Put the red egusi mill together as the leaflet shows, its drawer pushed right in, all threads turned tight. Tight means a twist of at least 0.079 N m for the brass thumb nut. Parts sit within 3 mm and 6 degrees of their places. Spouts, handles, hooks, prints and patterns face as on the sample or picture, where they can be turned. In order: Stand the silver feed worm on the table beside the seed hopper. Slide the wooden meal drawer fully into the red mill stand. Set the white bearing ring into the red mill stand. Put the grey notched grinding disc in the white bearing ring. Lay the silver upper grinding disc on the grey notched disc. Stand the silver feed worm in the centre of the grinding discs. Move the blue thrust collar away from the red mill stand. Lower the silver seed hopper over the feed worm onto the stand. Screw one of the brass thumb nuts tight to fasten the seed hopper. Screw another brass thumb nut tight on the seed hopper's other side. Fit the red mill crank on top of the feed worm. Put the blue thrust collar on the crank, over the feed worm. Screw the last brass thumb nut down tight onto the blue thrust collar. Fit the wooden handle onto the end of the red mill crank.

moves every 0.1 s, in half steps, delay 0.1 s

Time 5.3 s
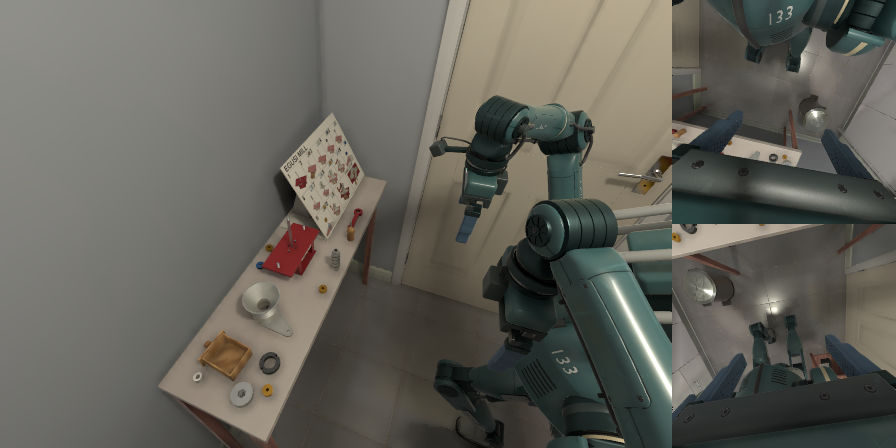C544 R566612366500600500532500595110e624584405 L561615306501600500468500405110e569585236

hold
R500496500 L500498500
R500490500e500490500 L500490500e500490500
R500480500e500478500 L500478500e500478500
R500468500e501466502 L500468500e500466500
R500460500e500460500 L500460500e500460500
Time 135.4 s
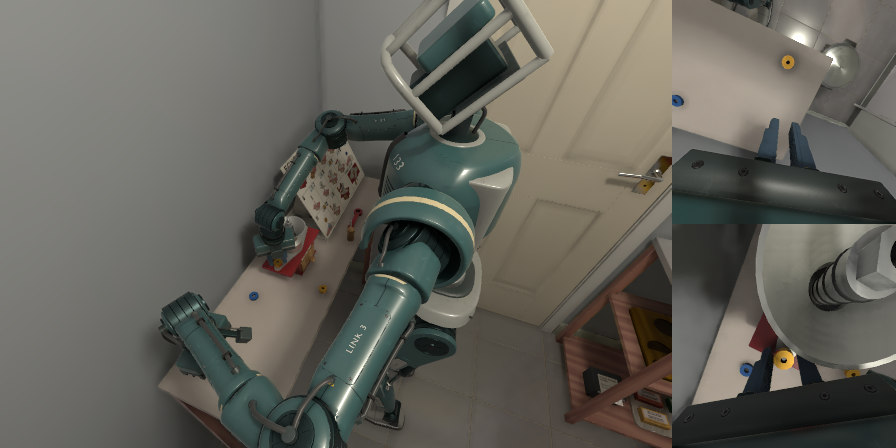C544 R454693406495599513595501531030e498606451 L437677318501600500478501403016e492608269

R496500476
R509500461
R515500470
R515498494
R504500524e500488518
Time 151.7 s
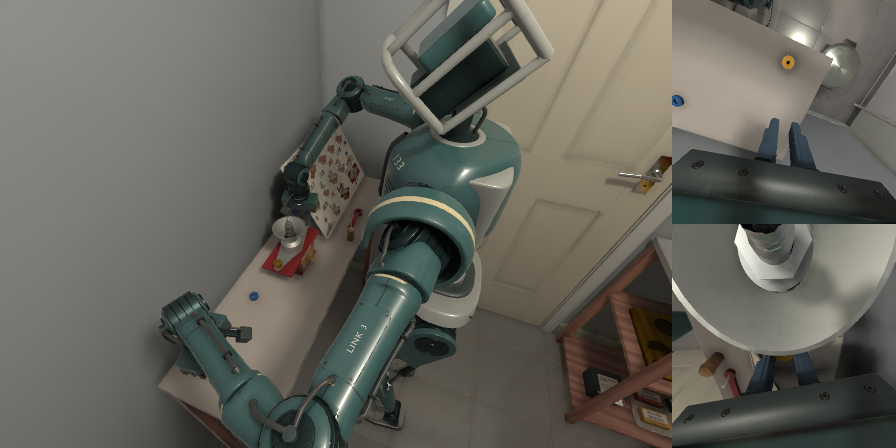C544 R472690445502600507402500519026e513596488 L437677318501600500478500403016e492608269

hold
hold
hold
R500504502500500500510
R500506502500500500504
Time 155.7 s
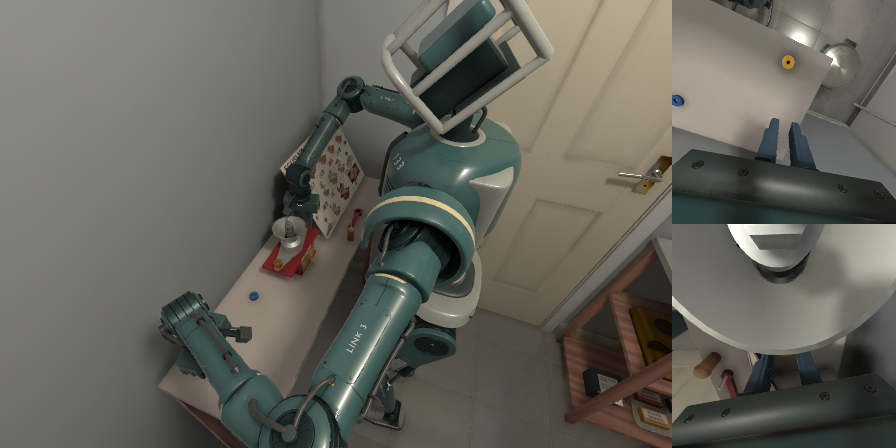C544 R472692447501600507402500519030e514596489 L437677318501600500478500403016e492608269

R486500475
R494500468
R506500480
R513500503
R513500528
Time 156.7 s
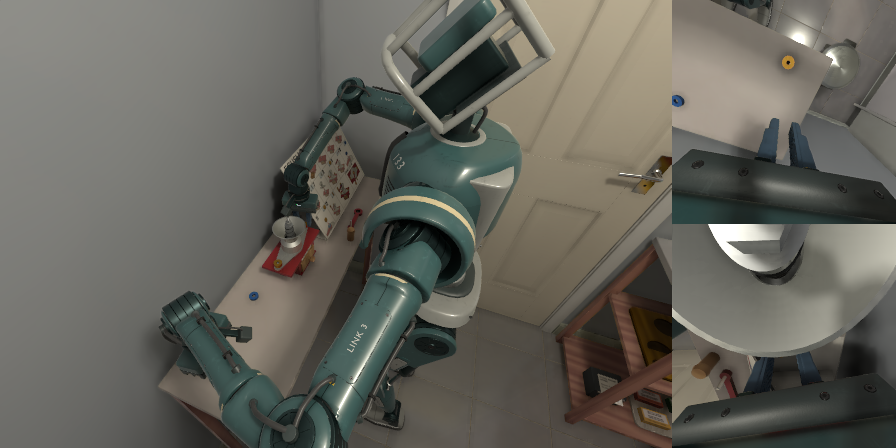C544 R471692446502600507402501519031e513597489 L437677318501600500478500403016e492608269

R506500482
R513500503
R512500526
R507500531
R496500519
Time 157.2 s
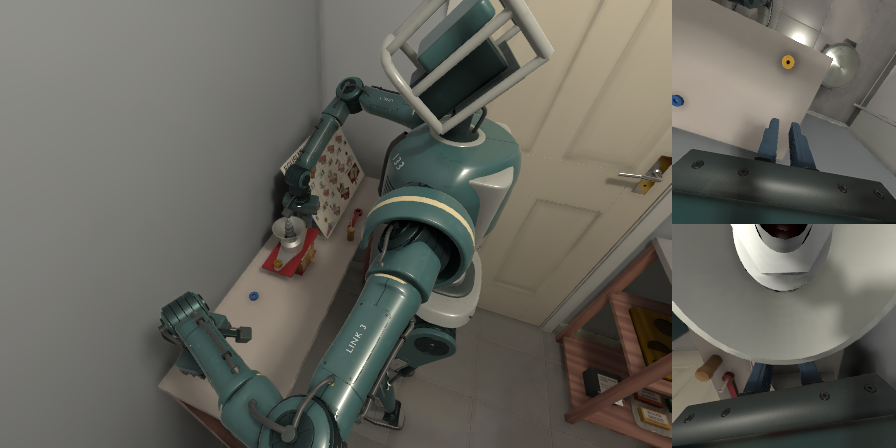C544 R472692446501600507402500519030e513597488 L437677318501600500478500403016e492608269

R487500499
R486500475
R494500468
R506498480
R513498503
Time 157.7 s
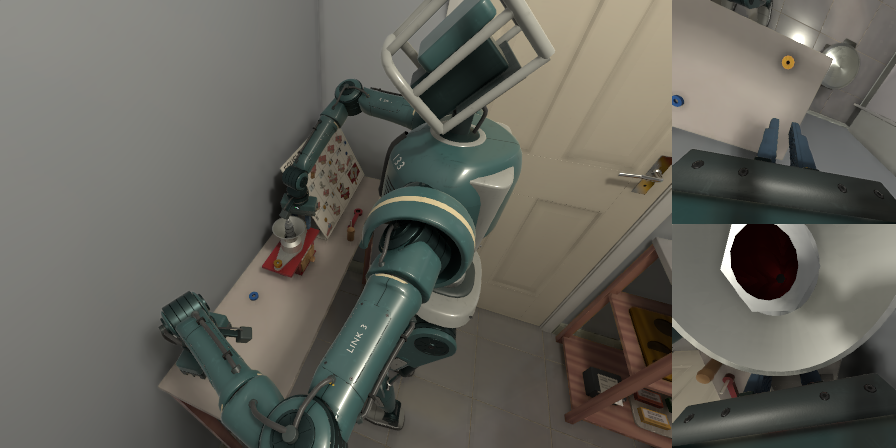C544 R471692443502600507402500519030e512598487 L437677318501600500478500403016e492608269

R512500526e515492519
R507502529e512494516
R496500519e503496503
R489500498
R486500475
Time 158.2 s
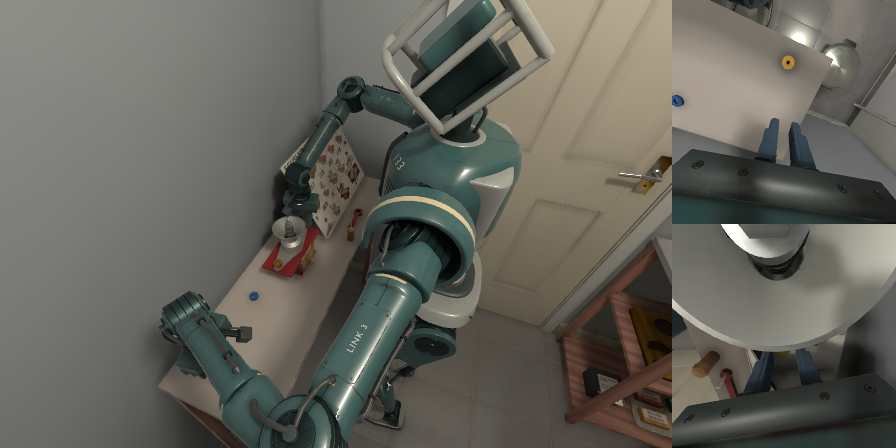C544 R472692448501600507402500519030e514596489 L437677318501600500478500403016e492608269

R494500468
R506500482
R513500503
R512500526
R507500531
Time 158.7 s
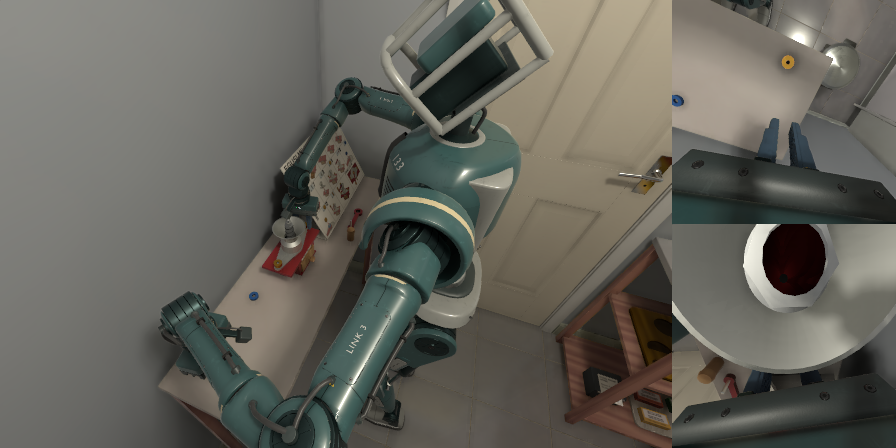C544 R472692444501600507402500519031e512597487 L437677318501600500478500403016e492608269

R496500519
R487500499
R488502474
R494500468
R506500480
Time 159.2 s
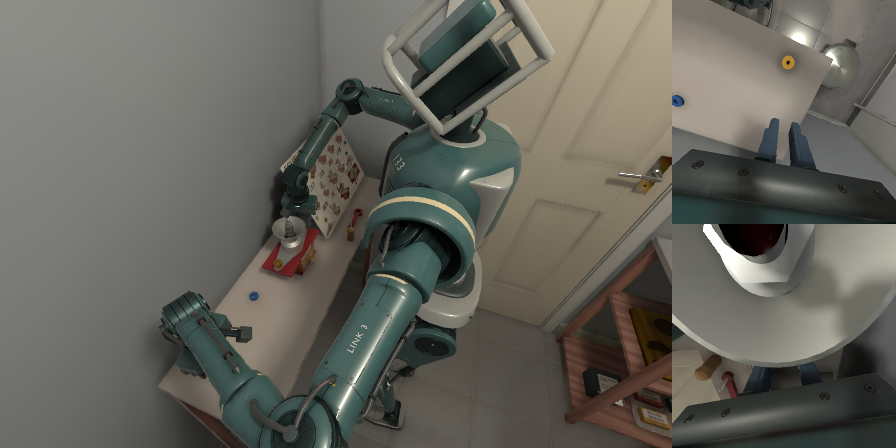C544 R471692444502600507402501519030e512597488 L437677318501600500478500403016e492608269

R513500503
R513500528e515488519
R507500531
R496500519
R487500497
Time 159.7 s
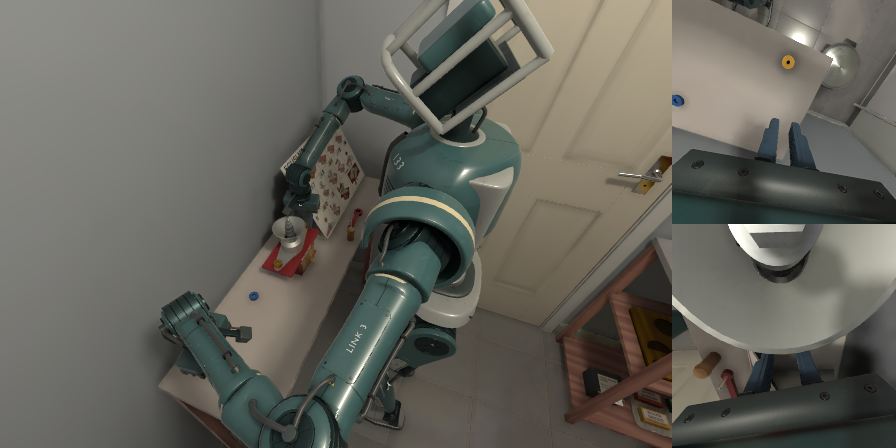C544 R472692447501600507402500519030e514596489 L437677318501600500478500403016e492608269

R486500475
R495500470
R506500482
R511500493
R506500499
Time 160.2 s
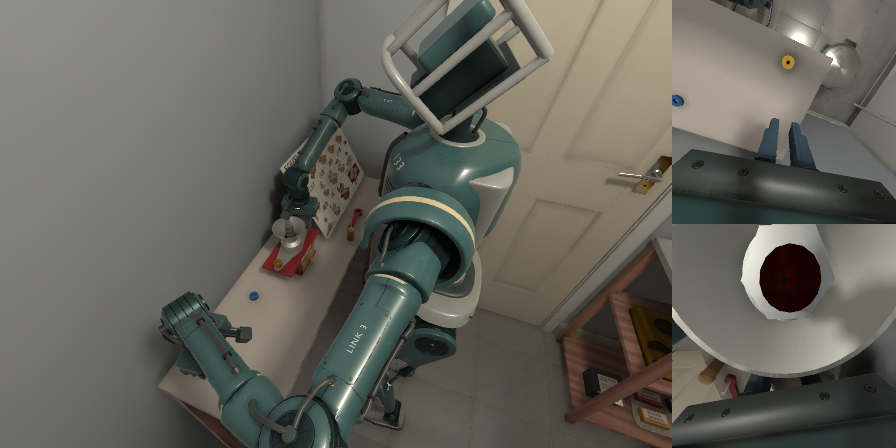C544 R472692443501600507402500519030e512597486 L437677318501600500478500403016e492608269

hold
hold
R508500517
R510500533
R503500530
R493500512
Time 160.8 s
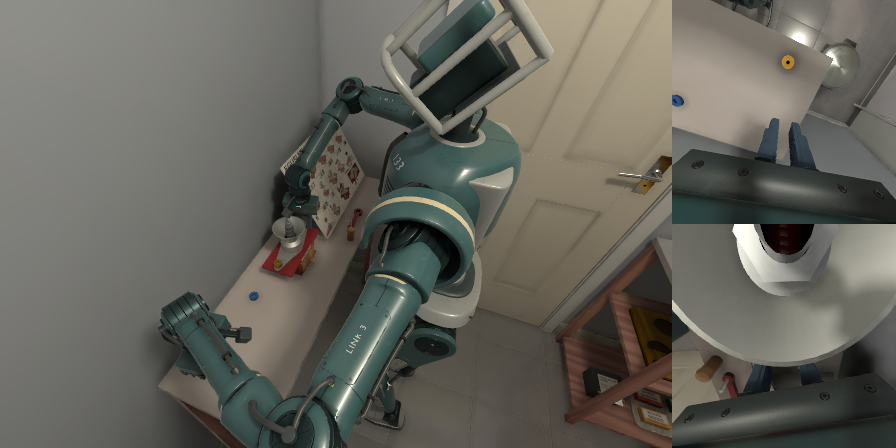C544 R472692446501600507402499519030e513597489 L437677318501600500478501403016e492608269

R487500487
R491500471500498500500
R496500483499488502500e491496488
R503500503498480500500
R506500509500486500500
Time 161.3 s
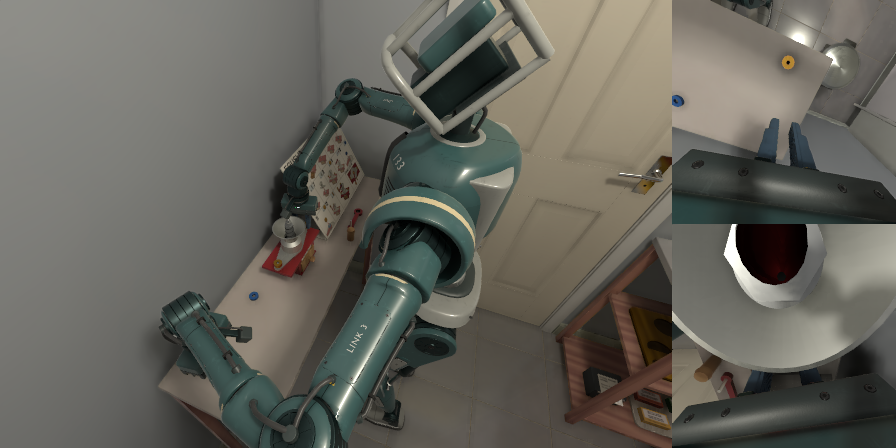C544 R471692444501600507401500513030e512597487 L437677318501600500478500403016e492608269

hold
hold
R500500500500500500489
hold
hold
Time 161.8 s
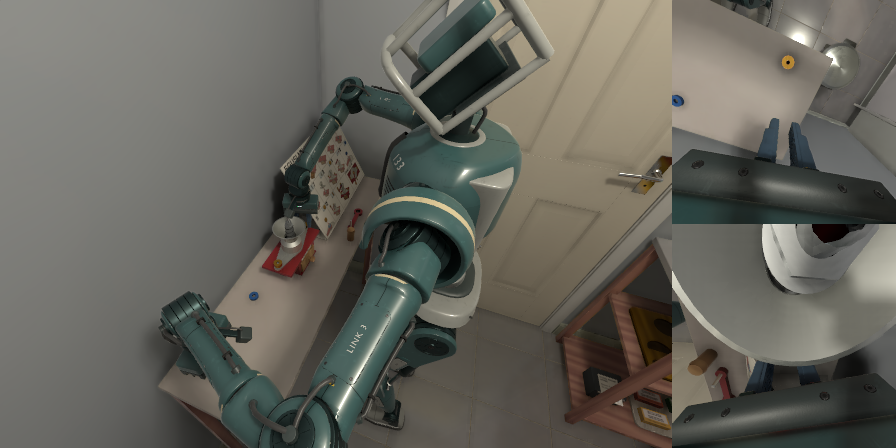C544 R471692445501600507400500509026e513596488 L437677318501600500478500403016e492608269

hold
R500500500500502500500
R500500500500514500490
R500500500500528500500
R502500501500536500500
R502500501500536500500
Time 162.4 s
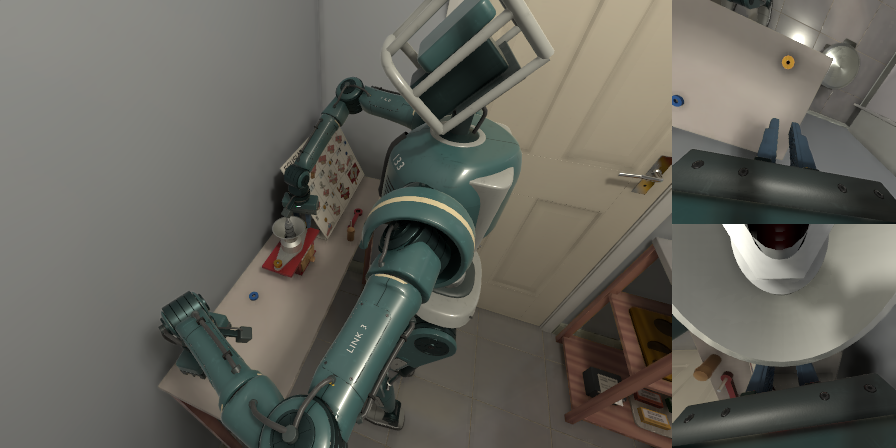C544 R472692445502600507403500524027e513597488 L437677318501600500478500403016e492608269

R502500500500536500500
R502500500500534500500
R500500500500522498500
Re497492495
hold
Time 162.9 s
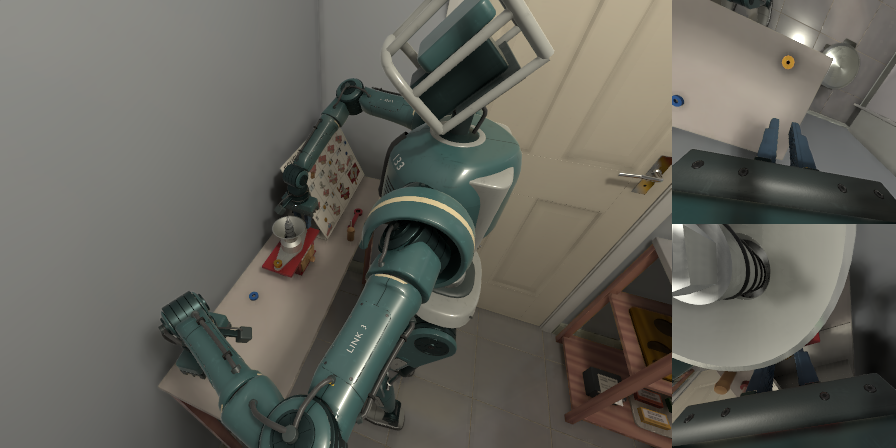C544 R472692446504600506411501545026e513598488 L437677318501600500478500403016e492608269

hold
R500500498500500500510
R500500498500498500504
R500500498500484500500
R500500500500470500500
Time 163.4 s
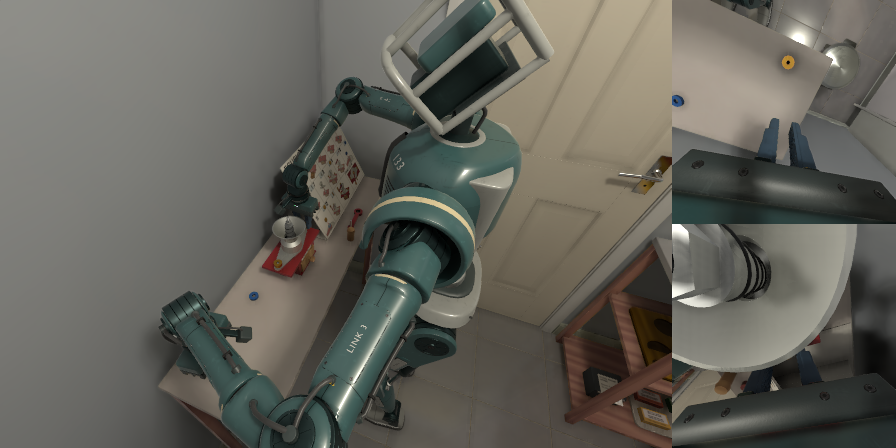C544 R472692445503600506410500543030e512597487 L437677318501600500478500403016e492608269

R500500500500464500500
R500500502500466500500
R498500511500480500500
R494500516
R491500496
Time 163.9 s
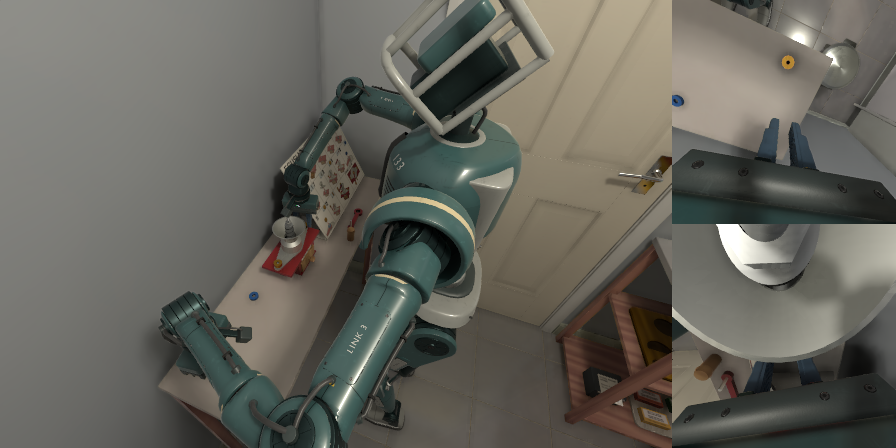C544 R471692447502600507402500519030e513597488 L437677318501600500478500403016e492608269

R491498473
R500498473
R509500487
R513500513
R511500530
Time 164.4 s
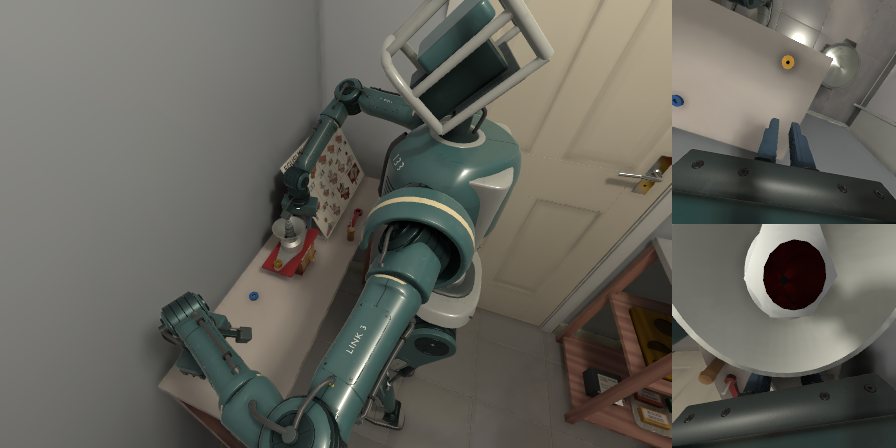C544 R472692443501600507402500519031e512597487 L437677318501600500478500403016e492608269

R503500530
R493502512
R487500487e488498484
R490500467e482496476
R499498471
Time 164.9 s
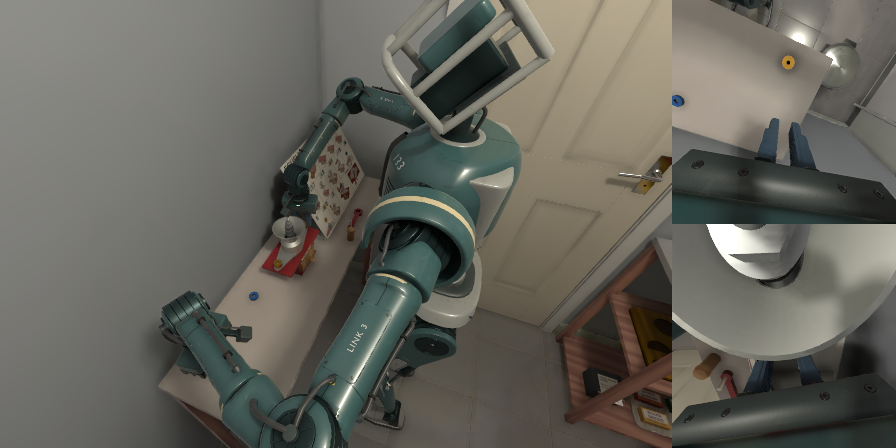C544 R471692445502600507402501519030e512597487 L437677318501600500478500403016e492608269

R509498487
R514500515
R511502530500498500500
R505502519500488498500
R498502499500480498500
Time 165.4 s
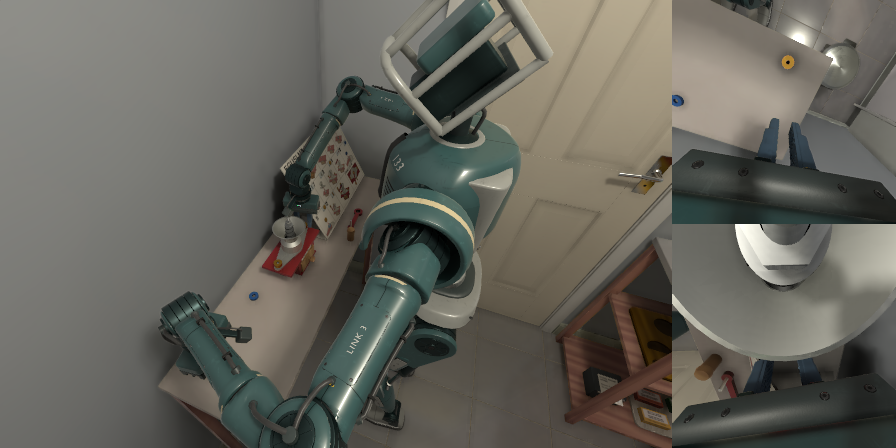C544 R472692446501600507401499517030e513596489 L437677318501600500478500403016e492608269

R496502491502486500500
hold
hold
R500500502500500500489
hold
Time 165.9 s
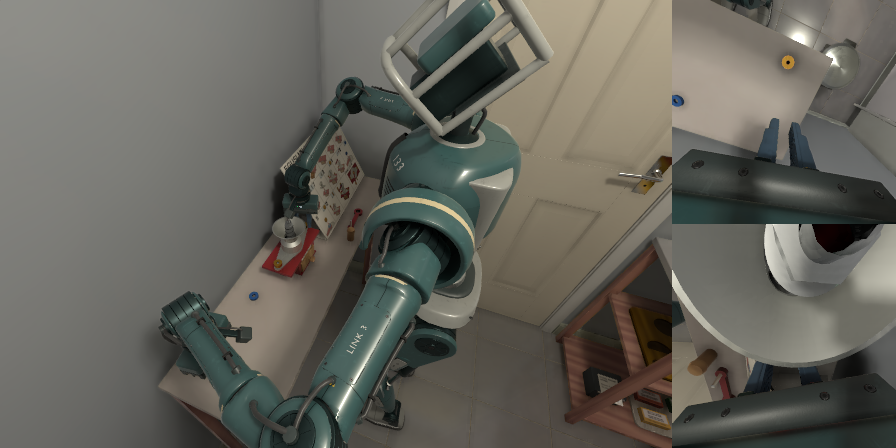C544 R472692445501600508400500509030e513597488 L437677318501600500478500403016e492608269

hold
hold
R500500500500502498500
R502500500500514498490
R502500500500528500500
R502500500500536500500
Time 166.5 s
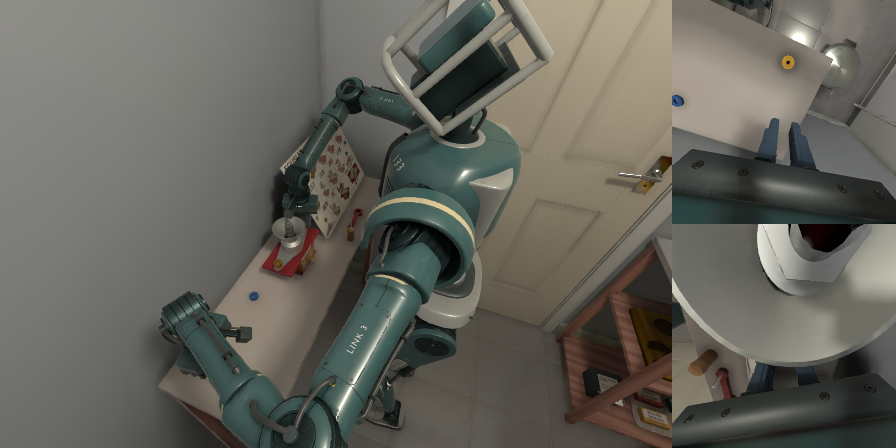C544 R472692445501600507401500512026e513597488 L437677318501600500478500403016e492608269

R502500501500538500500e500498500
R502500501500538500500
R502500500500534500500
R502500500500522500500
hold
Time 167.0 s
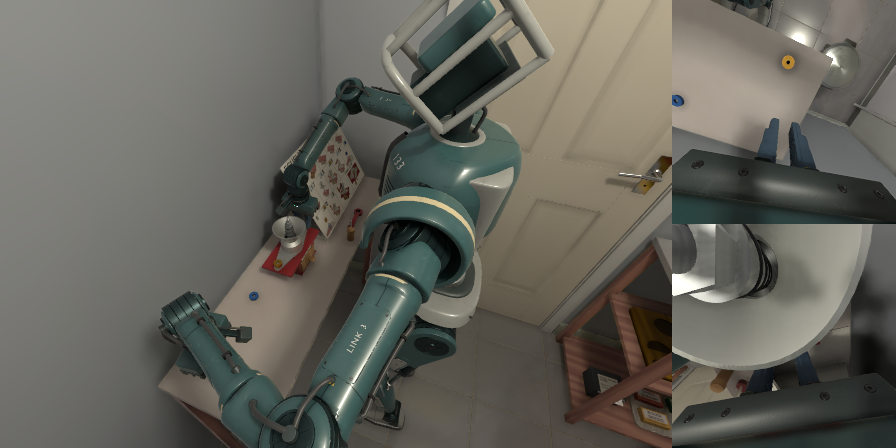C544 R472692445503600507409500542026e513597488 L437677318501600500478500403016e492608269

hold
R501500498500500498510
R501500498500498498504
R501500498500484500500
R498498500500470500500
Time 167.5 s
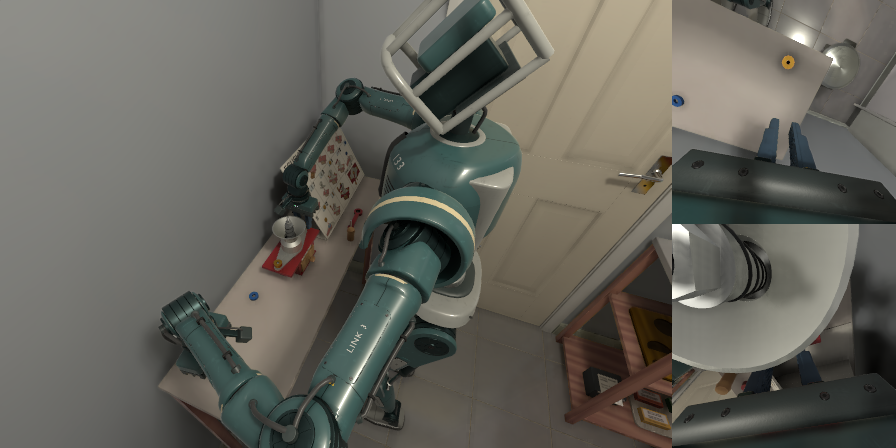C544 R472692445504600507411500545031e513597488 L437677318501600500478500403016e492608269

R498498500498464500500
R499500502498466500500e500496500
R497500511500480500500
R493500514
R493500496
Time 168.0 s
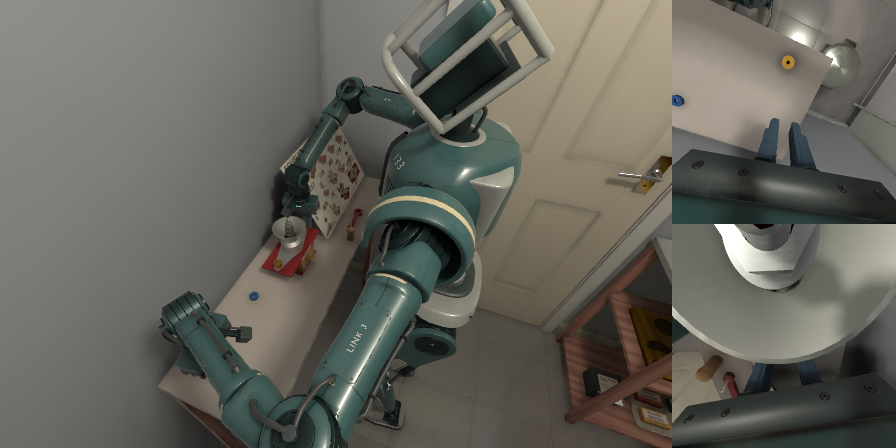C544 R472692446502600507402500519030e513597488 L437677318501600500478500403016e492608269

R492500475
R500500473
R509500487
R513500513
R512500532500500500500
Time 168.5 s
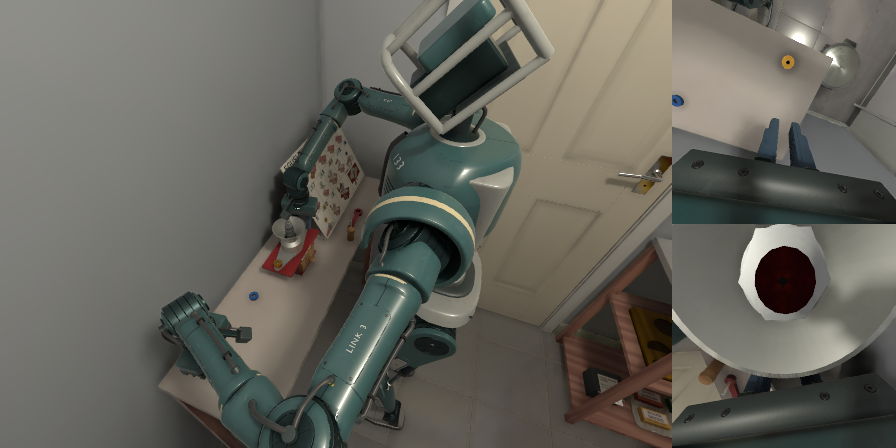C544 R472692443501600507402500519030e512597487 L437677318501600500478501403016e492608269

R503500530
R493500512
R487500487
R491500469e482498476
R499500471
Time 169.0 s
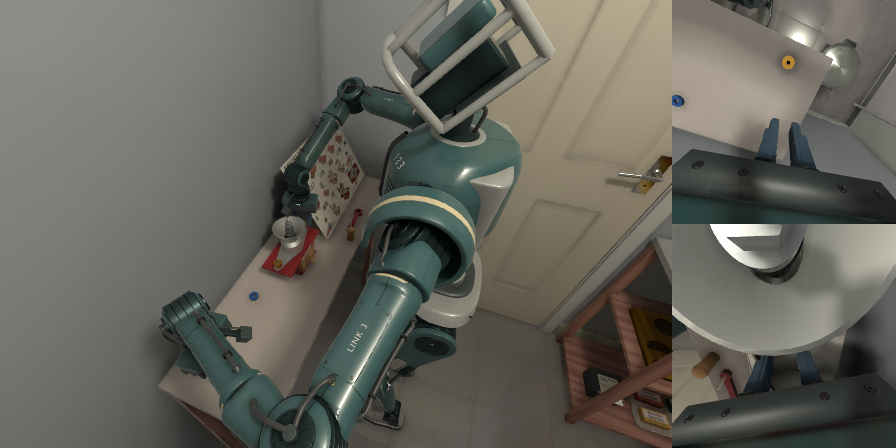C544 R471692447502600507402501519031e513597488 L437677318501600500478500403016e491608269

R509498487
R514500515
R512500532
R503502528
R493502512
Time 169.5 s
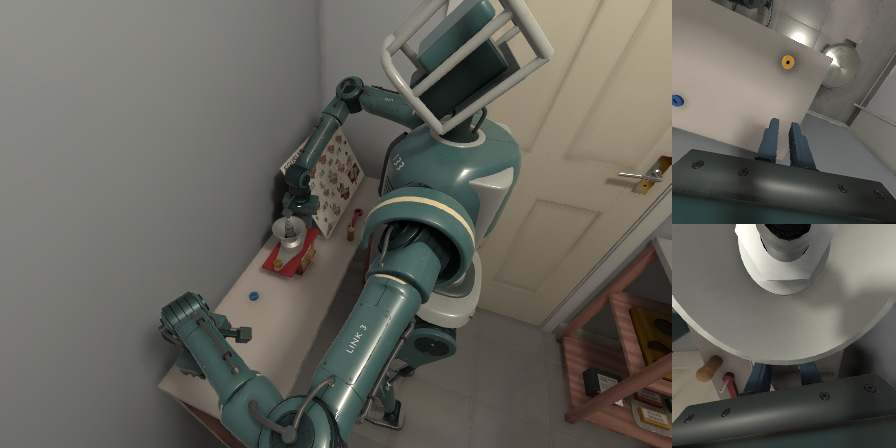C544 R472692446501600507402499519031e513596489 L437677318501600500478501403016e492608269

R488500486
R491500469
R499500471
R510500489
R513500513
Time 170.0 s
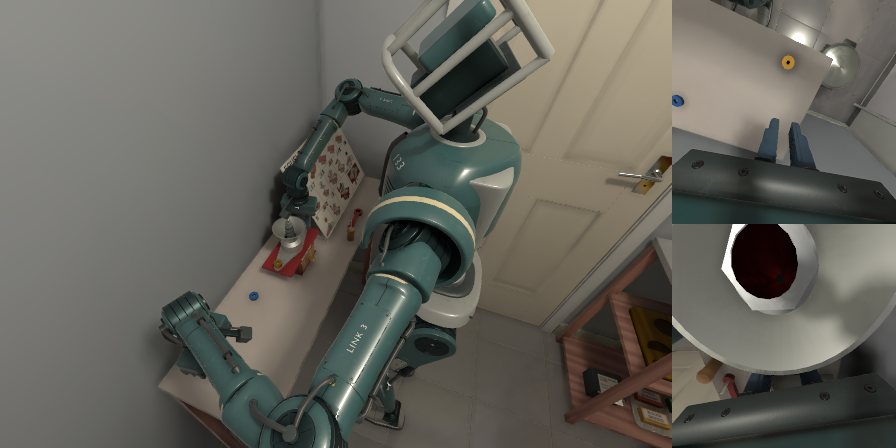C544 R471692443502600507402500519030e512597487 L437677318501600500478500403016e492608269

R512500532e515492519
R503500528e509490510
R493500514e500498500
R487500487
R491500469
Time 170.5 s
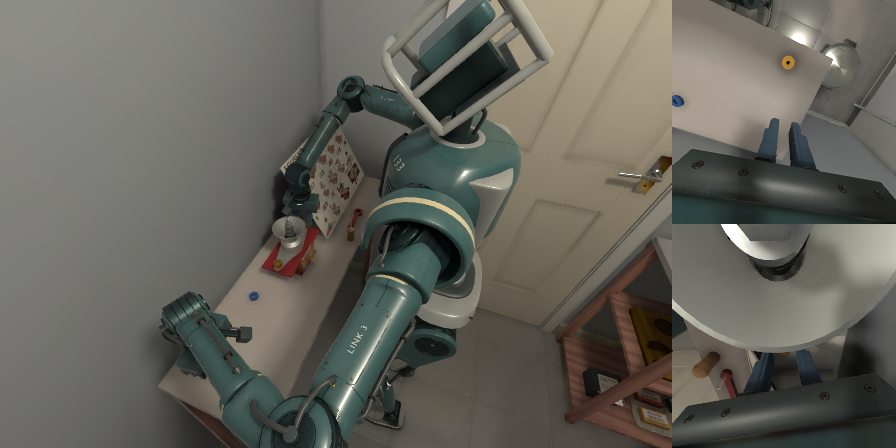C544 R472692448501600507402500519030e514596489 L437677318501600500478500403016e492608269

R499500471
R510500489
R514500515
R511500530500498500500
R505502519501490498500
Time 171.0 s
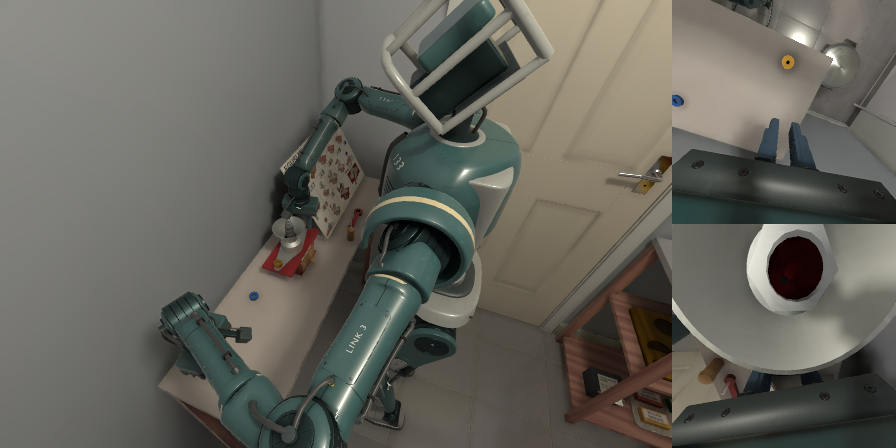C544 R472692444501600507402499519031e512596488 L437677318501600500478501403016e492608269

R498502500501482498500
R496502493500484500500
R497500495500494500500
hold
R500500502500500500489
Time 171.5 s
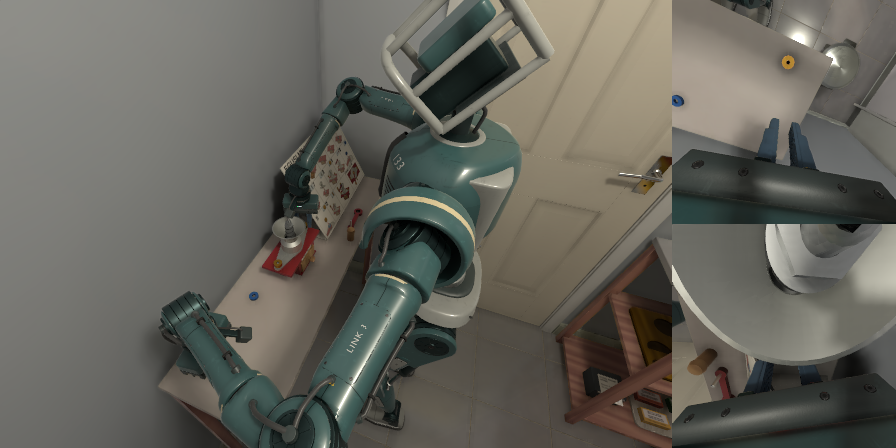C544 R472692445501600507400500509030e513597488 L437677318501600500478500403016e492608269

R500500502
hold
hold
R500500502500502500500
R502500501500514500490
R502500501500528500500e497498497
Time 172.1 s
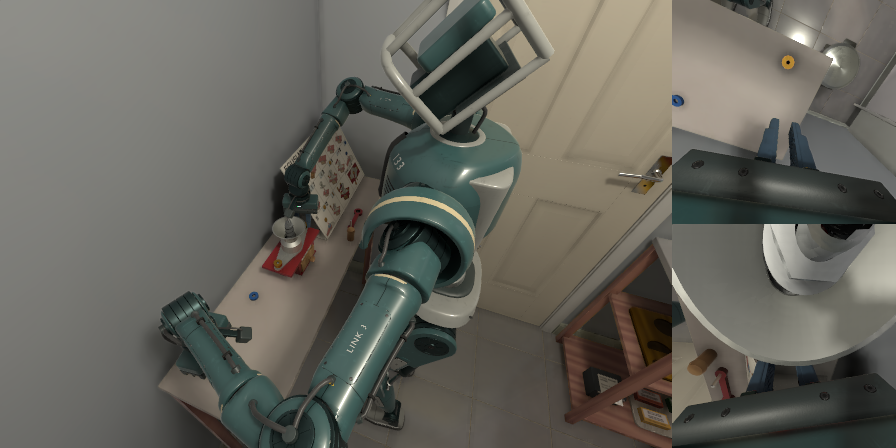C544 R471692445501600507400500509026e513597488 L437677318501600500478500403016e492608269

R502500500500536498500
R502500500500538498500
R502500500500538500500
R502500500500536500500
R502500500500522500500
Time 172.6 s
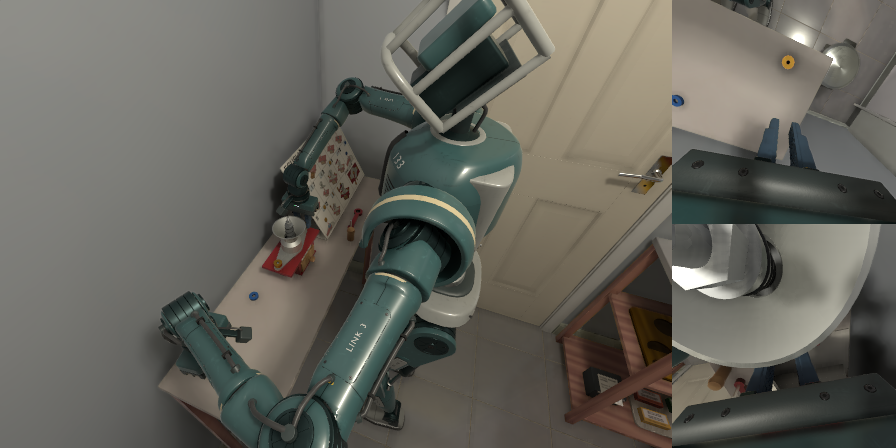C544 R472692445503600506408500539027e513597488 L437677318501600500478500403016e491607269

hold
hold
R502500500500508500500
R502500500500516500500
hold
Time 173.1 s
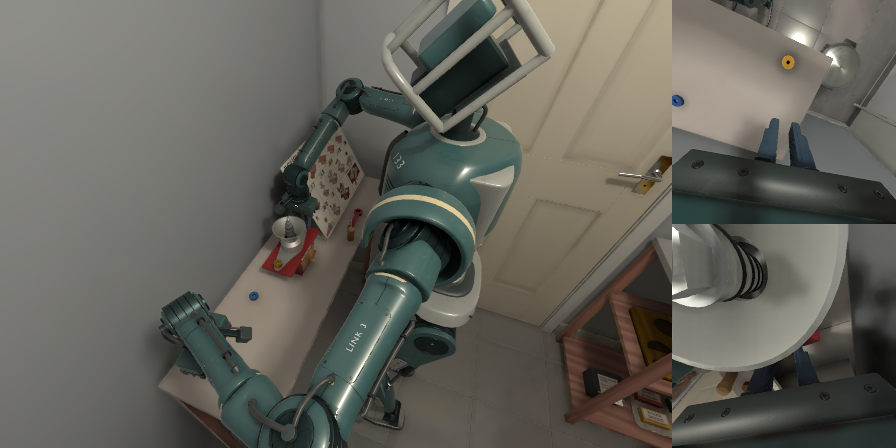C544 R472692445503600506413500548026e513597488 L437677318501600500478500403016e491607269

hold
hold
R500500500500502498513
hold
R500500500500500500500
R500500500
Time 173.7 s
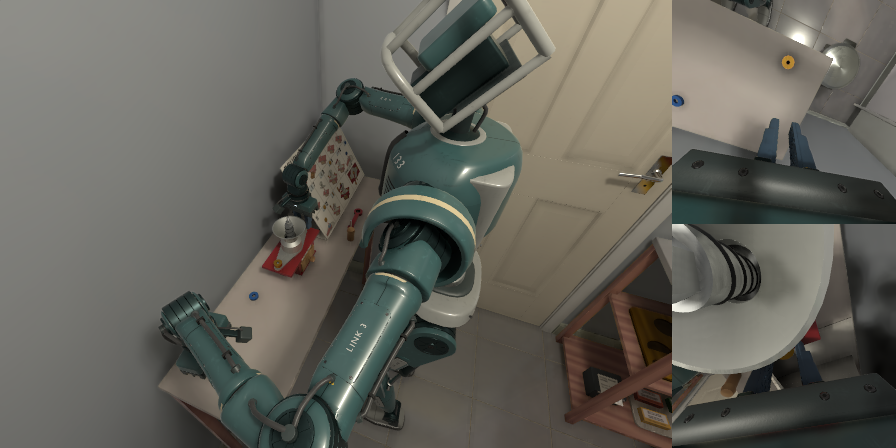C544 R472692445504600506414501552035e513598488 L437677318501600500478500403016e491607269

R500492498e497488497 Le498500500
R499478496
R500462492
R503450489
R521444485504496499520
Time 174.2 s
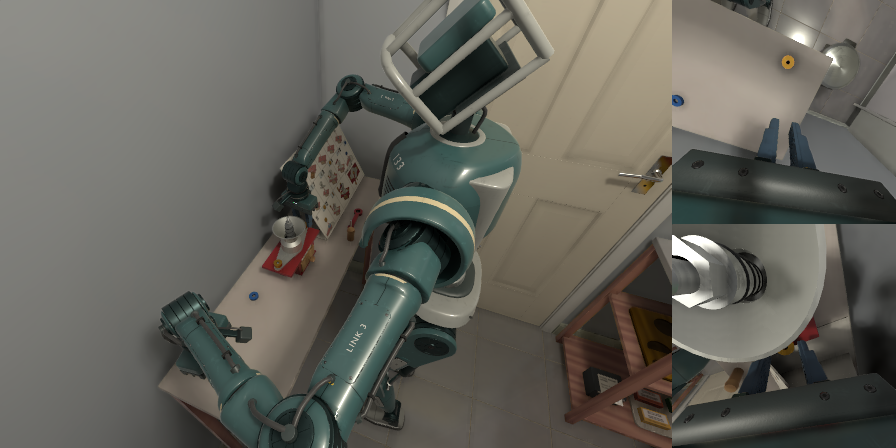C544 R472688444504600506414500551039e513594488 L437677318501600500478500403016e491607269

R547442482508490498500
R571456489510486498500e514452507
R587478504511484495500
R593496521511482495500
R593510537513480495500
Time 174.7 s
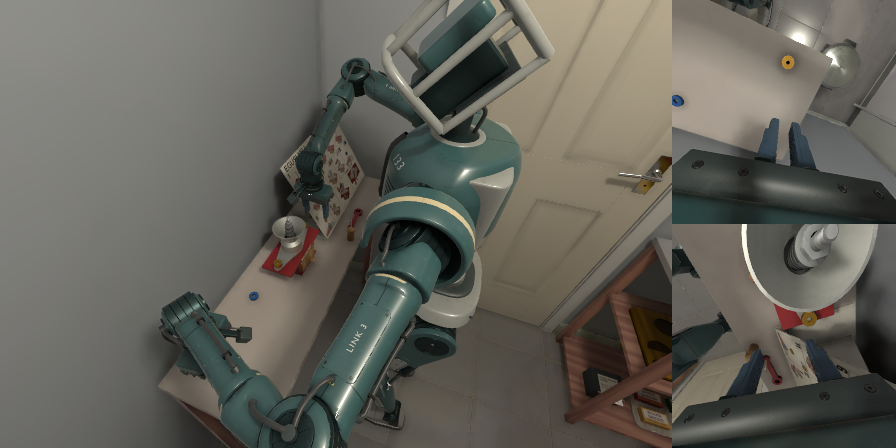C544 R487675442505599513410498543059e516583490 L437677318501600500478501403016e491607269

R590518548513478495500e531506534
R585522556513478495500e542538547
R577528562515478494500e553562559
R567532566516478496500e561568555
R559538572516478496500e573570554
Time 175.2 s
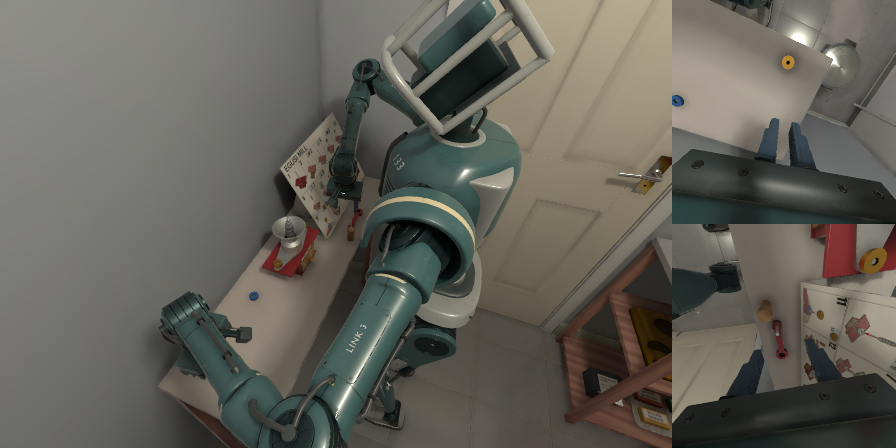C544 R510680455504596527403498523059e527589502 L437677318501600500478501403016e491607269

R547542577513480495500e585568547
R535546578513482495500e588562541
R525550576512484497500e586552531
R514548565510488498500e564540518
R503538547e537522508
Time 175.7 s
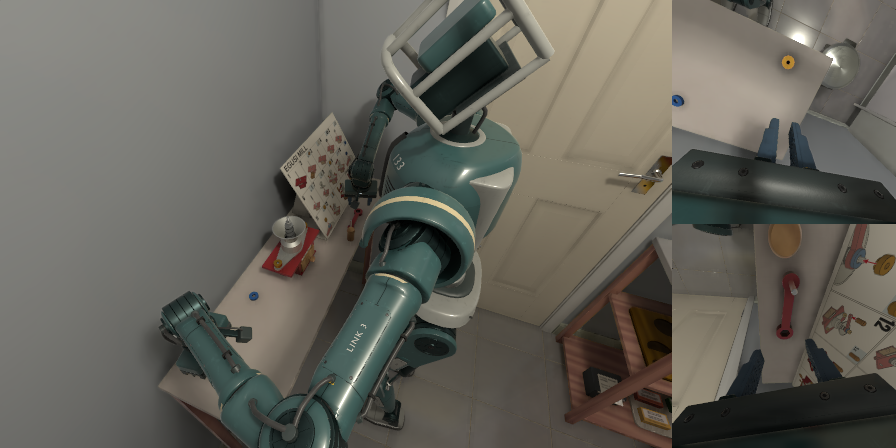C544 R523693476502592539400500505059e550607514 L437677318501600500478501403016e491608269

R496528528502496501500e523518503
R495516514e519518502
R499506504500500500500
hold
R500500500
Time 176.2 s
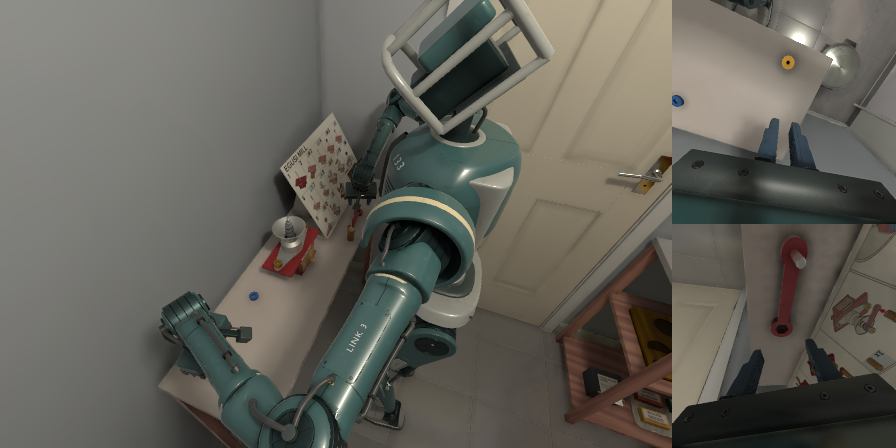C544 R523699483501591542400500501059e557612515 L437677318501600500478500403016e491608269

hold
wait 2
R498514500
R498530500502500501500
R498540500
R498542500
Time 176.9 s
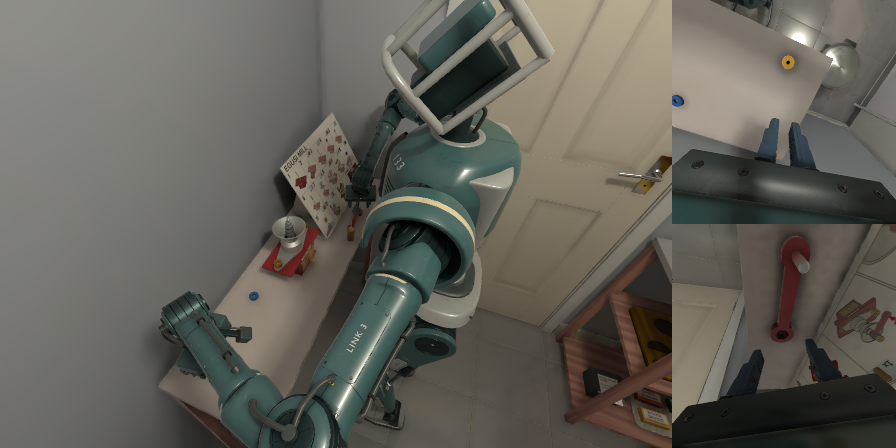C544 R522704484501591542400500501059e556614515 L437677318501600500478500403016e491608269

R500534500
R500522500
R500510500
hold
hold
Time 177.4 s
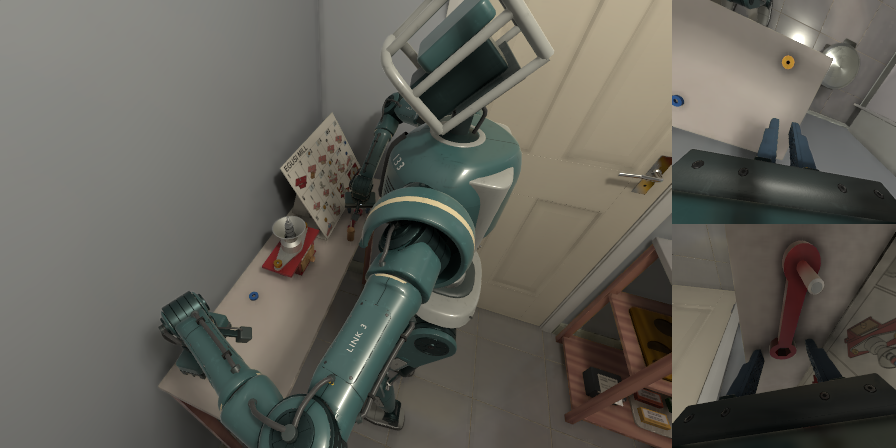C544 R522710484500591543400500501059e553618513 L437677318501600500478500403016e491608269

R500500500500500500468
hold
hold
hold
hold
hold
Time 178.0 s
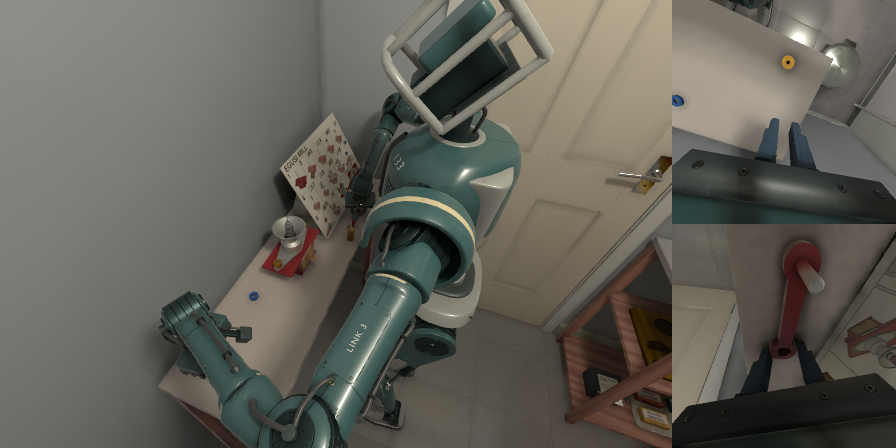C544 R522710484500591543400500501034e553618513 L437677318501600500478500403016e491608269

hold
hold
R500482500500500500490
R498460499
R490434492500496500500
R481416482500488500500
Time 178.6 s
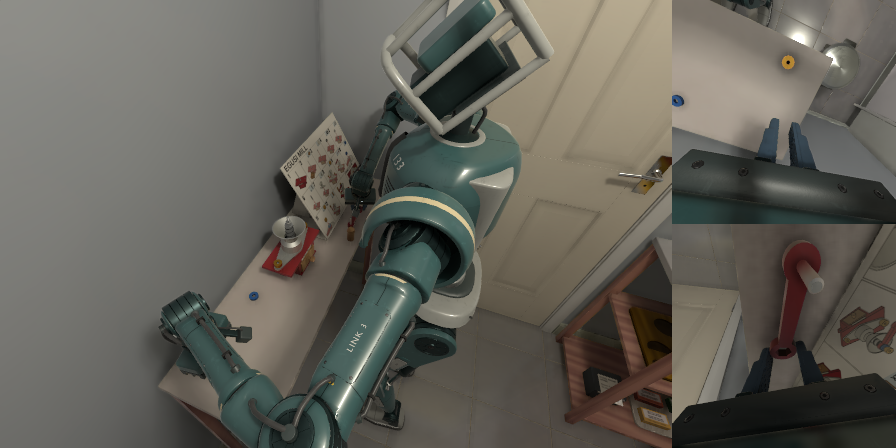C544 R522704483500591542400500501034e555616514 L437677318501600500478500403016e491608269

R465414467500480500500e475460500
R448418453500474500500
R437428443502468500500
R434432438500464500500
R433438436500464500500
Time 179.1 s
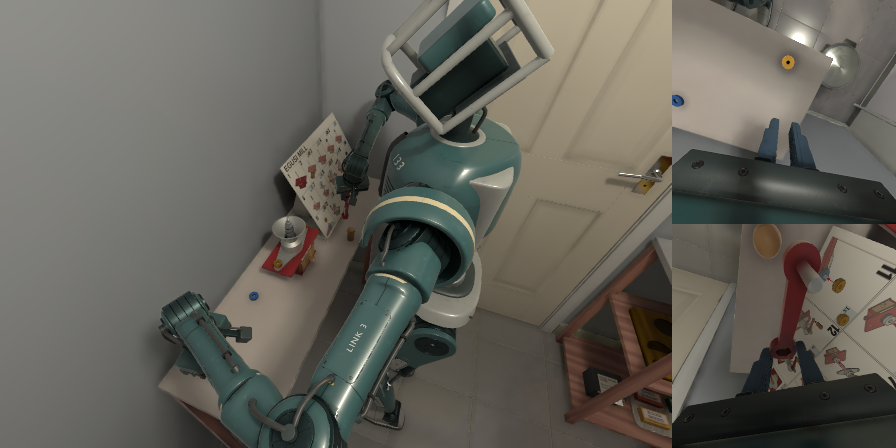C544 R507680470489590541403500474034e543605511 L437677318501600500478500403016e491607269

R433442436500462500500
R433448436500462500500
R431450434500462500500
R431454434500462500500
R430458431498462500500e448468457
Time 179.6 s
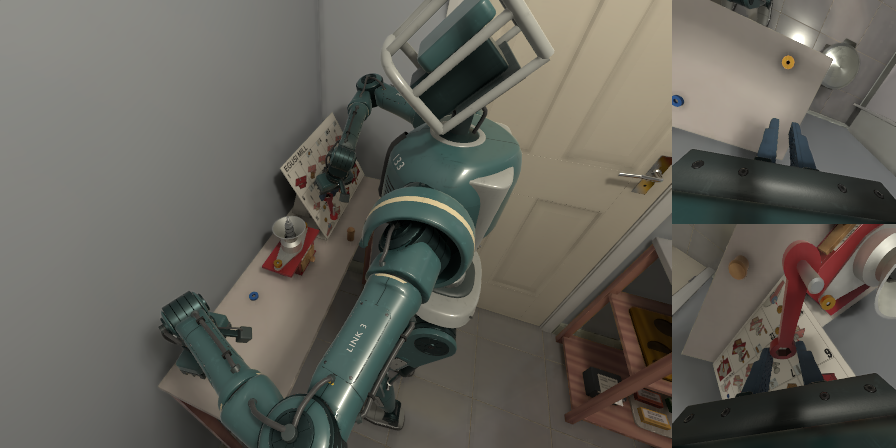C544 R491667454477590536417500444034e529599503 L437677318501600500478500403016e491607269

R424460426498464500500
R424466426500466500500
R424474426500466500500
R427482427499470502500
R440494438499480502500
